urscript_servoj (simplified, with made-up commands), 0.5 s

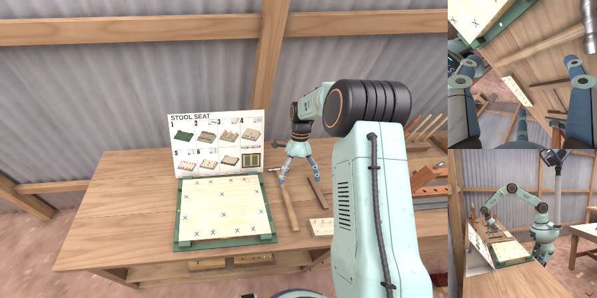R joints 12 49 81 -4 71 51, 469 -120 915, -43 0 -90, 45 -87 -21, 142, tips 0 -82 146, 71 41 147, -71 41 146. Torso joints 313. Base. Head -5 48. Camera 48 203 1564, 67 -6 -74, -9 -100 0
servoj([0.2011, 0.8475, 1.4061, -0.0742, 1.2376, 0.8842])
rq_move(0)
set_thumb([0.000, -0.082, 0.146])
set_index([0.071, 0.041, 0.147])
set_middle([-0.071, 0.041, 0.146])
set_torso([0.313])
set_base([0.000, 0.000, 0.0000])
set_head([-0.0860, 0.8386])

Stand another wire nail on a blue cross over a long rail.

set_thumb([0.000, -0.081, 0.147])
set_base([0.001, 0.081, -0.0018])
